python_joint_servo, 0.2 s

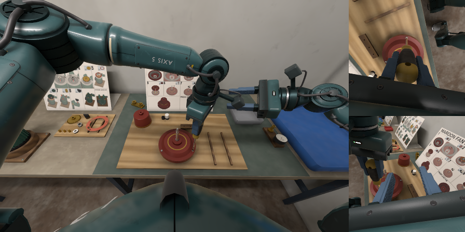R joints 24 72 -21 119 -52 42 -71, 443 -190 1091, 38 88 -28, 90 -29 32, 50. L joints 110 0 -104 91 -70 77 -37, 384 -80 1014, 0 0 -100, -84 54 0, 32. Torso joints 406. Base. Head 0 45. Camera 111 0 1337, 71 0 -70, 0 -100 0
right.servo_j([0.415, 1.265, -0.364, 2.068, -0.913, 0.737, -1.237])
right.gripper.move(0.050)
left.servo_j([1.923, 0.002, -1.813, 1.584, -1.215, 1.345, -0.649])
left.gripper.move(0.032)
torso.move(0.406)
base.move(0.000, 0.000, 0.000)
head.move(0.001, 0.779)

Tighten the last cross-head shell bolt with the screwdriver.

right.servo_j([0.417, 1.264, -0.365, 2.067, -0.914, 0.738, -1.236])
left.servo_j([1.869, 0.014, -1.768, 1.586, -1.266, 1.386, -1.122])
left.gripper.move(0.018)
